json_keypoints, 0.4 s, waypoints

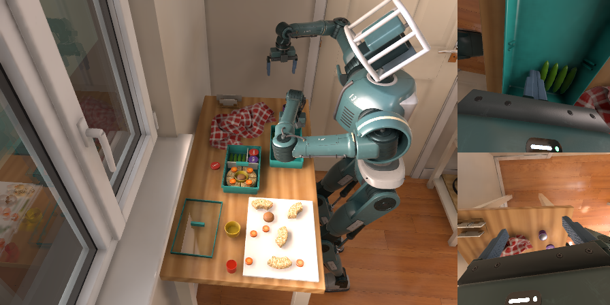R 359 -402 153, 0 -1 -100, -98 -19 1, 110. L 311 -90 19, 0 0 -100, 100 0 0, 0. Base. Camera 438 1136 1099, 9 -71 -70, -100 -10 -3
{"right": {"points": [359.1, -400.7, 273.1, 422.3, -389.5, 152.7, 294.7, -414.4, 153.5]}, "left": {"points": [311.0, -90.5, 138.5, 321.5, -90.3, 18.5, 301.5, -90.3, 18.5]}, "base": [0.0, 0.0, 0.000]}

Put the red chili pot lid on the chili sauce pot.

{"right": {"points": [359.0, -400.4, 273.3, 422.3, -389.2, 152.8, 294.7, -414.2, 153.7]}, "left": {"points": [310.9, -87.4, 183.6, 321.5, -87.2, 63.7, 301.5, -87.2, 63.6]}}
